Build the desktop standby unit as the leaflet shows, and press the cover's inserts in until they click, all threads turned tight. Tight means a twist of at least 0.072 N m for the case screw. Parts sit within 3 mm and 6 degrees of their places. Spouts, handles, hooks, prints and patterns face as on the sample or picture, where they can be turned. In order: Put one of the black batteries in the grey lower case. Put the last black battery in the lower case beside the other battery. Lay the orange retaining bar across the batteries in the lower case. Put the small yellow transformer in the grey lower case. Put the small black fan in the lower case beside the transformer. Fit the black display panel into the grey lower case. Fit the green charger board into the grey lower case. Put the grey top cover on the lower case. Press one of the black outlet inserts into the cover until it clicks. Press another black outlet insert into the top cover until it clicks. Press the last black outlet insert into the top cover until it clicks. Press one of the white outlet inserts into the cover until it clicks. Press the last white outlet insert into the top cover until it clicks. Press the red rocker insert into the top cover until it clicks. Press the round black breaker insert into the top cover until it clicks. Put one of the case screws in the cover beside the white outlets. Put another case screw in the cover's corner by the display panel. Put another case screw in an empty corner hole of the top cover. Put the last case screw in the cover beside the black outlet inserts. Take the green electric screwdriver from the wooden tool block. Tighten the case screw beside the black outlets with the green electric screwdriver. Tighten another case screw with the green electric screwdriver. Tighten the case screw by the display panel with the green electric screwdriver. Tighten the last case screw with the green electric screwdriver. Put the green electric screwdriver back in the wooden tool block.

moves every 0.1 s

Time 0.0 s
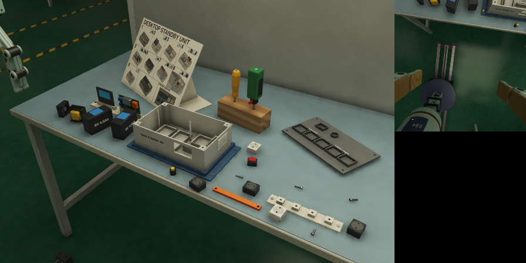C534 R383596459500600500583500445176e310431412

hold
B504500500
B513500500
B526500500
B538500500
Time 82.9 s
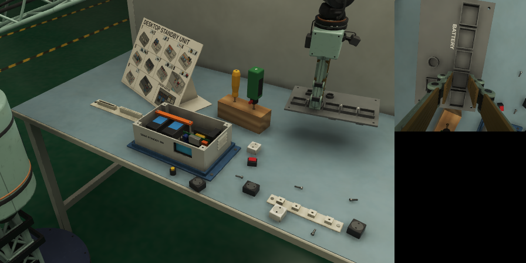C534 R600645514500600501459501409040e486530502

R495468500499482500500
R494468499499482500500
R492468499500481500500
R492467499500481500500
R490469499500481500500
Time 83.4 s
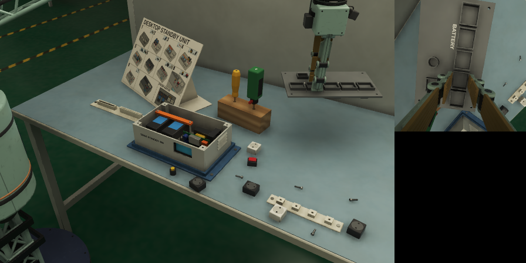C534 R596627513501600500497500400040e481518502

R488470500500481500500
R485471500500481501500
R483471499500482501500
R480475498500482500500
R477478498500482500500
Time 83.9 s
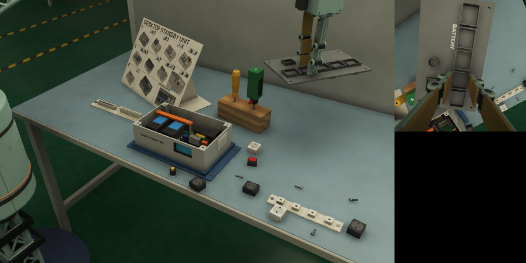C534 R588614513500600500529500404040e474502502

R473483499500481500500
R470488499500481501500
R469493498500482501500
R469496497500482501500
R468499498500481501500
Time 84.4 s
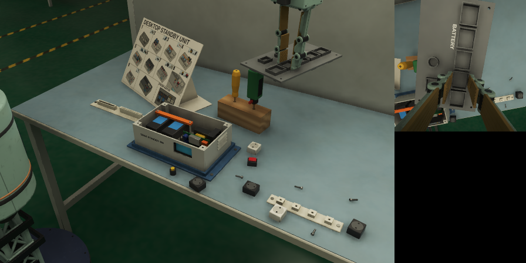C534 R571609512501600500563499422040e462484501

R467499498500481501500
R467498498500481501500
R468498498500482502500
R468499498500482502500
R468500498501481501500
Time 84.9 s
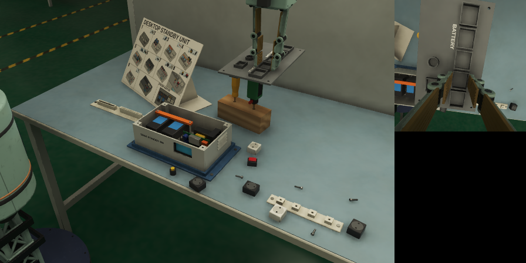C534 R554609511501600499586499449040e450471500

R468499498501481501500
R468500498500481501500
R468501498500482502500
R468503498500482502500
R468504498500481502500
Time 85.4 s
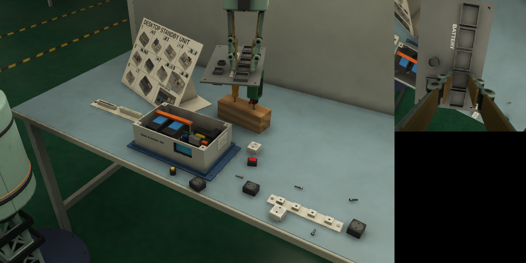C534 R537611509501600500598499482040e440461499

R469506498500481501500
R469508498501481501500
R470509498501482501500
R471512498500482502500
R472514498500481502500
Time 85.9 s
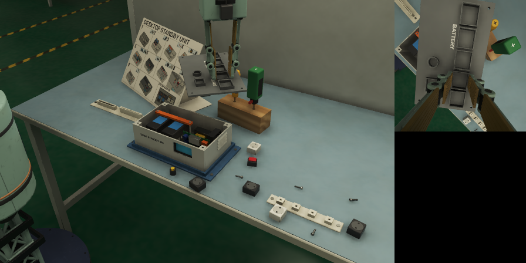C534 R521616508501600499599499517040e432454499

R474517499500481502500
R475519499501481501500
R478522499500482501500
R480524498500481501500
R483527499500481502500
